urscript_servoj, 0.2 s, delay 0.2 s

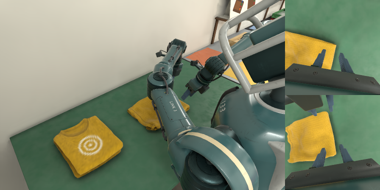R joints 117 51 -116 140 -108 68 93, 378 -153 74, 42 10 -90, 0 -99 -11, 44. L joints 93 -23 -88 41 81 -94 -118, 511 -148 76, 15 10 -98, 0 -99 -10, 44. Torso joints 256. Base. Camera -35 467 638, 61 -50 -62, -64 -76 -1
servoj([2.0436, 0.8980, -2.0216, 2.4365, -1.8809, 1.1828, 1.6244]) # right
rq_move(153) # right
servoj([1.6225, -0.3981, -1.5358, 0.7074, 1.4074, -1.6367, -2.0568]) # left
rq_move(154) # left
set_torso([0.256])
set_base([0.000, 0.000, 0.0000])

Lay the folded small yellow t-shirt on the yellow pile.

servoj([2.0282, 0.8844, -2.0244, 2.4361, -1.9008, 1.1812, 1.6442]) # right
servoj([1.6108, -0.3915, -1.5407, 0.7160, 1.4011, -1.6281, -2.0537]) # left
